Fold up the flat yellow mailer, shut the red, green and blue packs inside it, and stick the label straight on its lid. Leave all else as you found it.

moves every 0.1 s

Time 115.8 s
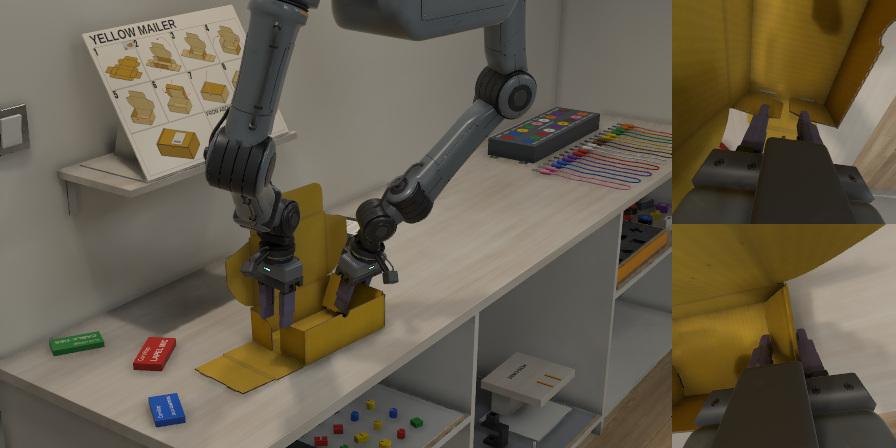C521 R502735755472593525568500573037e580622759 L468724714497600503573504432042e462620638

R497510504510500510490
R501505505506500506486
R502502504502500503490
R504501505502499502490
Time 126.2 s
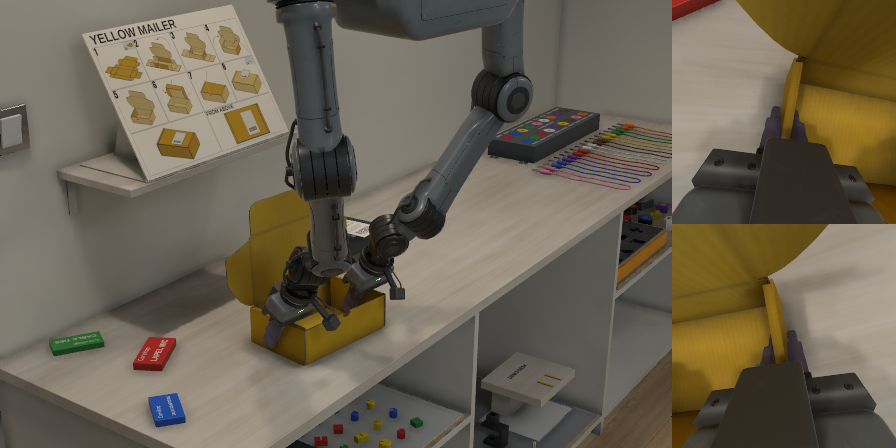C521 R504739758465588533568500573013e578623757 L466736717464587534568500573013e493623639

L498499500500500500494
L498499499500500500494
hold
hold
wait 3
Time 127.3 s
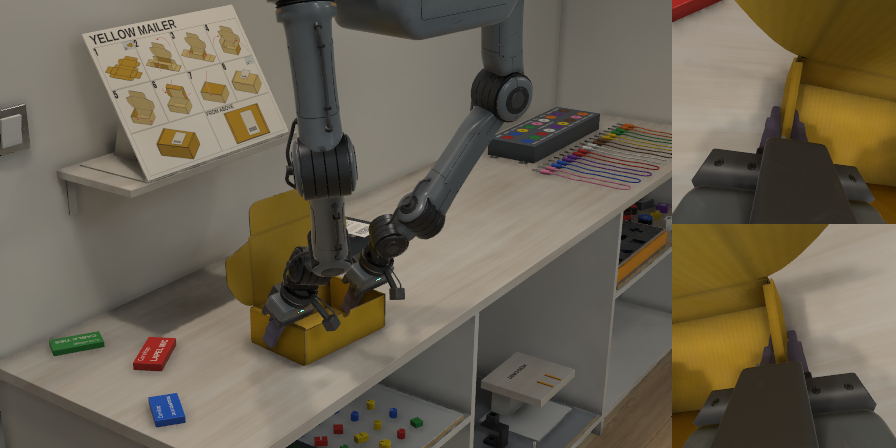C521 R504739758465588533568500573013e578623757 L466737717463587534568500573013e493623640

L499515502
L499516501500500500506
L499515501500500500506
L499511501
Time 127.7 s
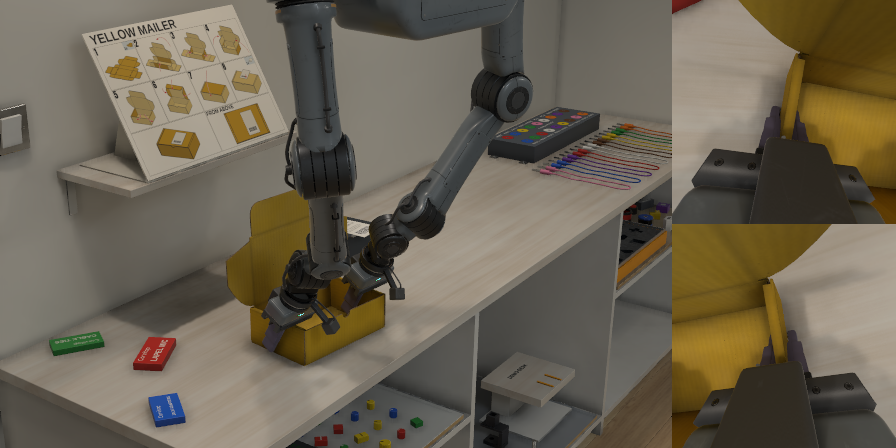C521 R504739758465588533568500573013e578623757 L466739717464587533568500573014e493623641

hold
hold
R500502501502500502522 L499505502501500501521
R501500501 L499500502
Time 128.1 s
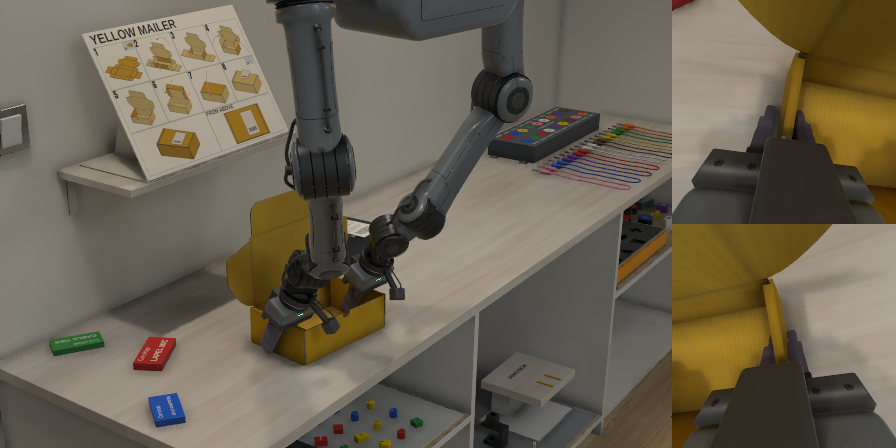C521 R504739758465588533568500573013e578623757 L466739717465588533568500573034e493623641

R501498502 L498497502
R501493501501500501500e504498506 L499494501501499501500
R505480497496500496500e517493517 L504479497496499495500
R508464493490500490500e529489523 L508463493490500490500
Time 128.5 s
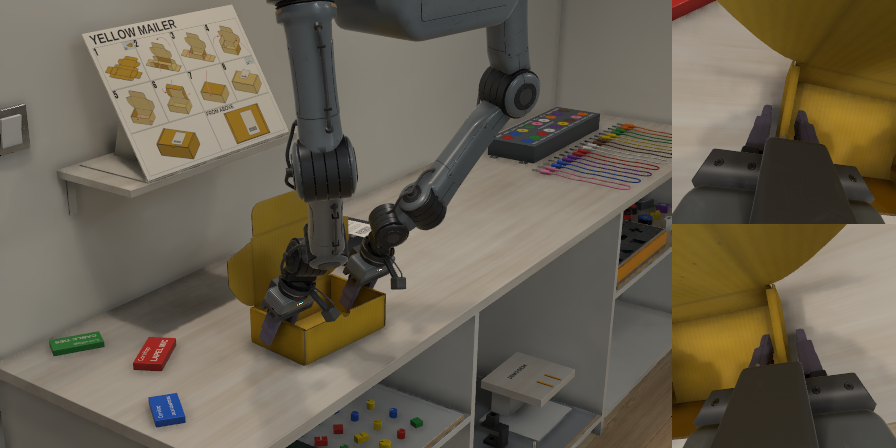C521 R506732757469591529569500573035e582622761 L467732716469591529568500574035e493623637

R509456491487500487500e531488519 L509455491487501487500e496492472
R509453490486499486500 L510454489486501486500
R523465489489499489500 L511466476489500489500
R541483487493500493500 L515483460493500493500
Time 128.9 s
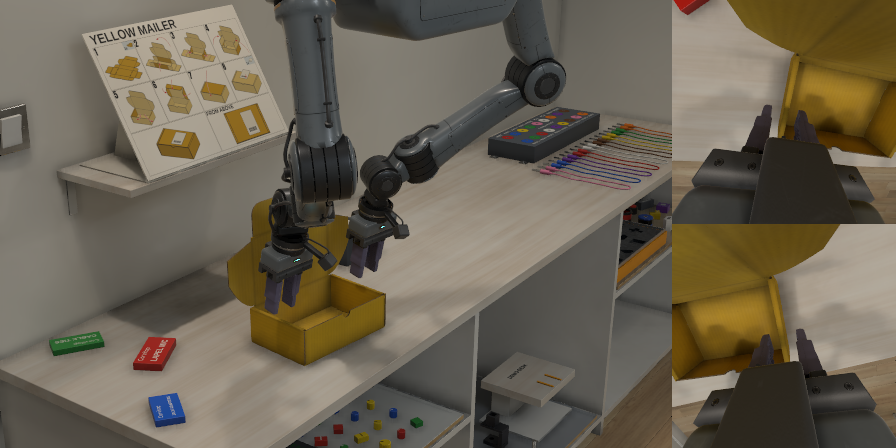C521 R511716754485598514568500573035e596617765 L470715711485598514568500573035e494619625

R552493483495500494500 L519494449494500494500
R552494483495500495500 L517495449494500494500
R550494485495500495500e532483500 L514494453495500495500
R550495485494500494500e529482500 L515494452495500495500
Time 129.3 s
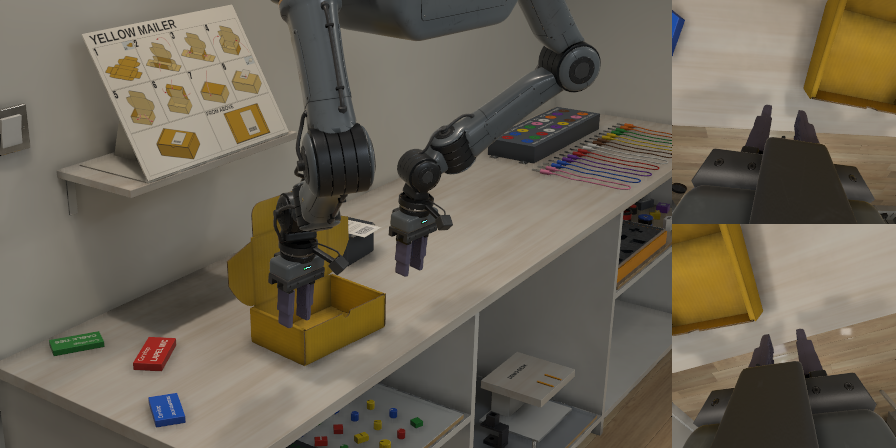C521 R534712747493600506568500573035e612610765 L478712689493600506568500573035e499611610

R544495486495500494500 L514495457495500495500
R535496489496500496500 L510496465495500496500
R520498494497500498500 L506497480497500497500
R508499498 L502499493
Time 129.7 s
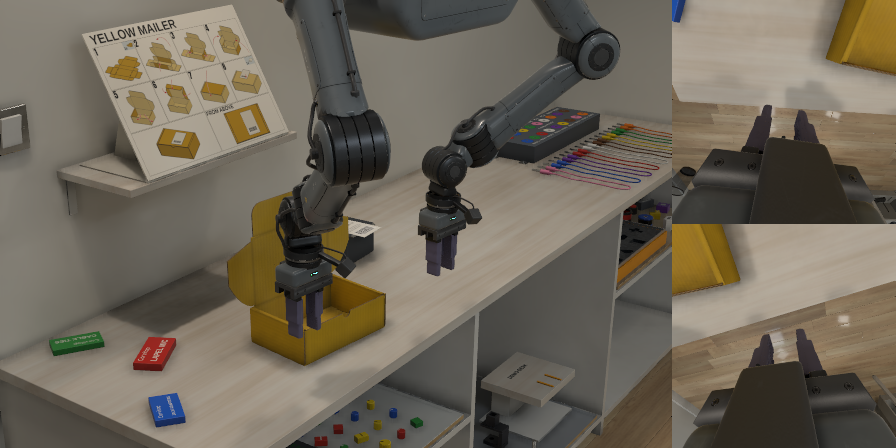C521 R550711743500600500568501573035e620604765 L483710674500600500568500573035e503604602

hold
hold
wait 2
R499501500
R498501500 L501500501
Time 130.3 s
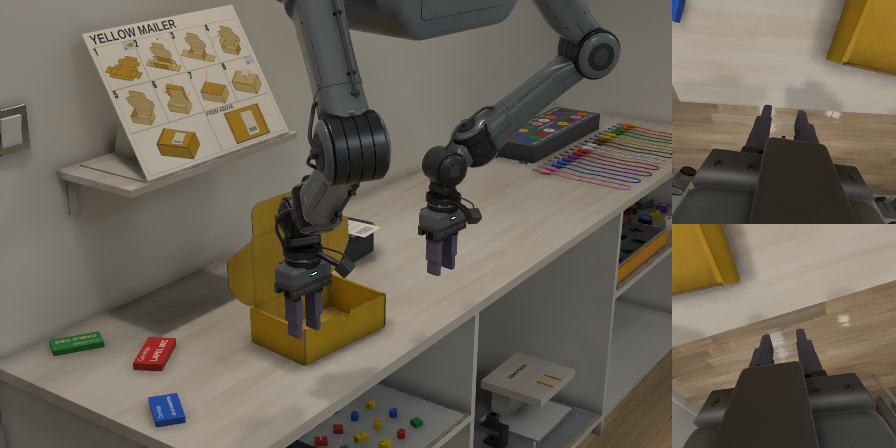C521 R550710743500600500568500573035e620604765 L483710674500600500568500573035e504604602

hold
hold
hold
B502499500
B512494501
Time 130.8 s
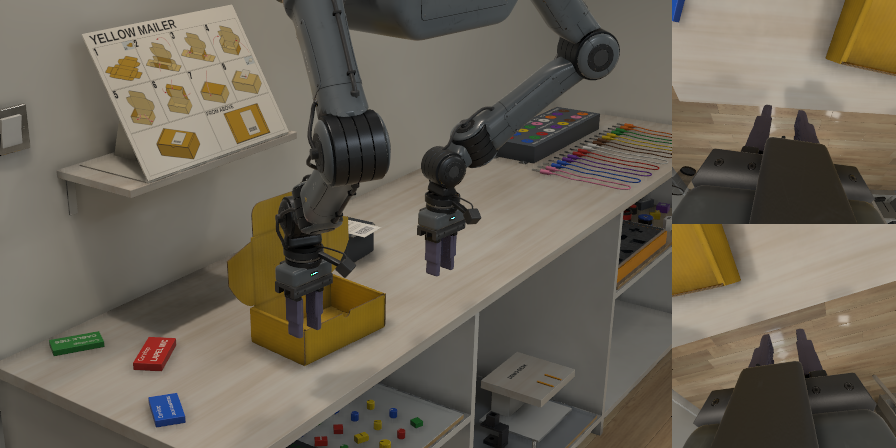C521 R549711743500600500568501573035e620604765 L483710674500600500568500573035e503604603

B526488502
B539482503
B545479503
B546479503
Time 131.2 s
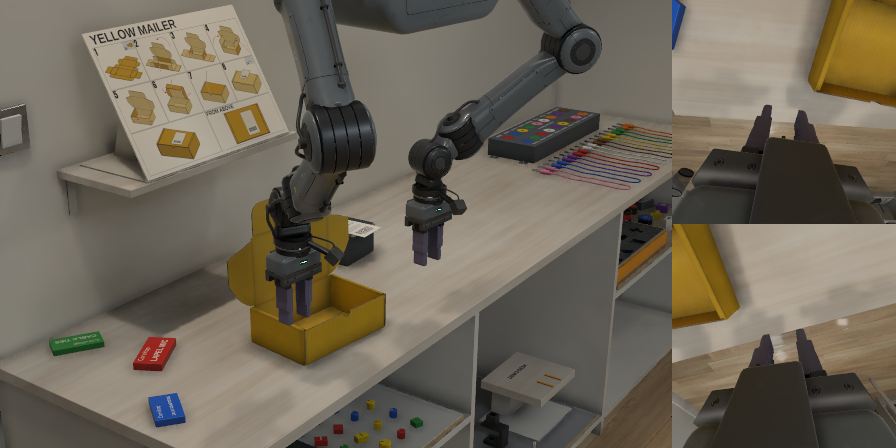C521 R542711759500600500568500574035e613604781 L477710690500600500568500573035e498604618

B540481503
L500501499 B529486502
R501500498 B514494501
hold
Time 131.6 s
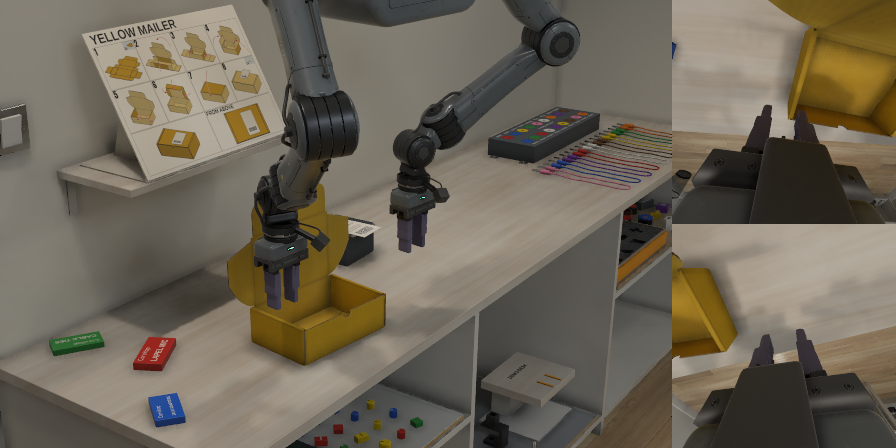C521 R537711773500600500567500574035e608604795 L472710704500600500567500574035e493604632

hold
hold
hold
hold
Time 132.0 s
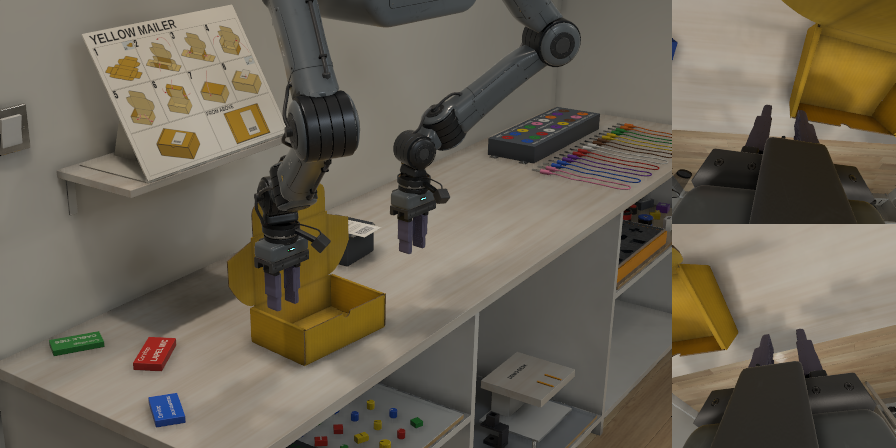C521 R537711772500600500567500574035e608604795 L472710703500600500567500574035e493604631

hold
hold
hold
R500499500e502502501 L500499500e500502498
Re504505501 Le500505496
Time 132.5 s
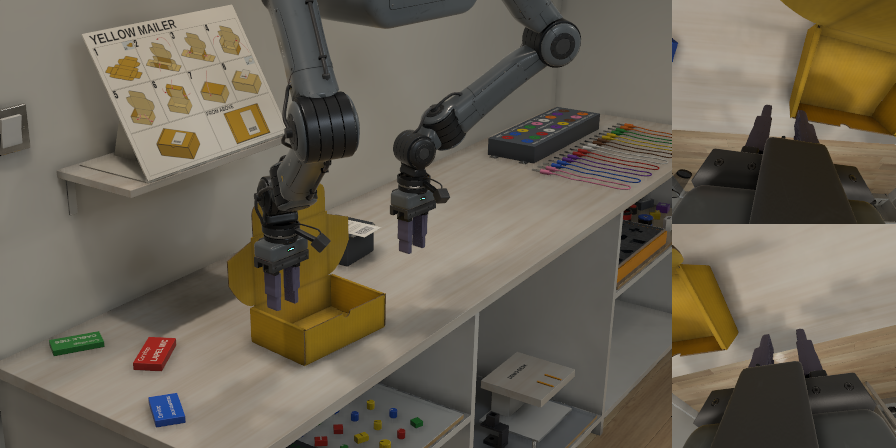C521 R537710772500600500567500574035e608604795 L472710703500600500567500574035e493605631

Re505508501 Le499508494
Re506510502 Le499510493
Re506511502 Le499511493
Re506511501 Le498511493
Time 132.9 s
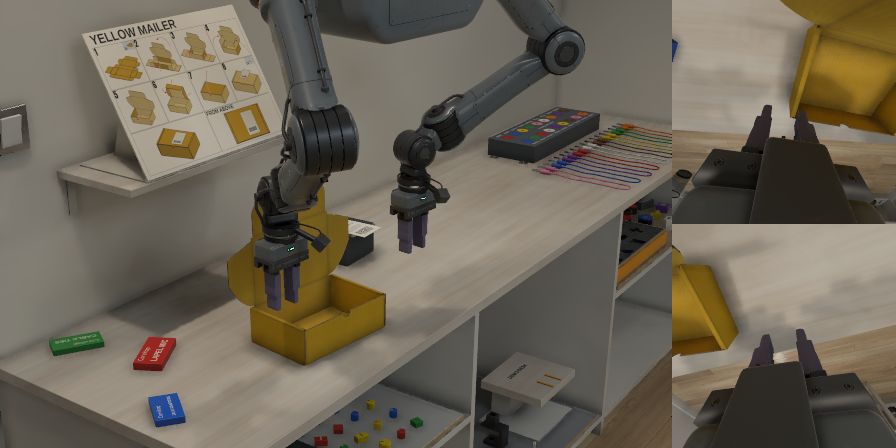C521 R537710772500600500567501574035e610608796 L472710703500600500567500574035e493609628

R500500500e505510500 L500500500e498510494
Re504508500 L500501500e498508495
R500501500 Le498506497
hold
